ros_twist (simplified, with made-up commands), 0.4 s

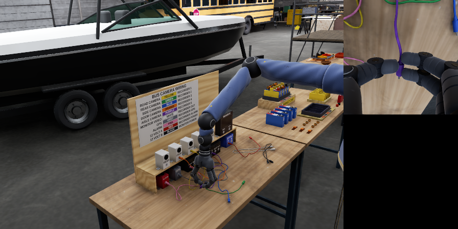R 779 -202 90, 3 15 -99, -94 35 3, 3, tips 0 -15 159, 15 9 160, -15 12 161. Base. Camera 553 1134 1012, 26 -90 -35, -97 -26 -5

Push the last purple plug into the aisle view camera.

twist: {linear: {x: -0.016, y: -0.221, z: 0.072}, angular: {x: 0.00, y: -0.01, z: -1.13}}
gripper: {position: 0.000}
thumb: {thumb_x: 0.000, thumb_y: 0.000, thumb_z: 0.000}
index: {index_x: 0.000, index_y: 0.000, index_z: 0.000}
middle: {middle_x: 0.000, middle_y: 0.000, middle_z: 0.000}
cmd_vel: {linear: {x: 0.000, y: 0.000}, angular: {z: 0.002}}
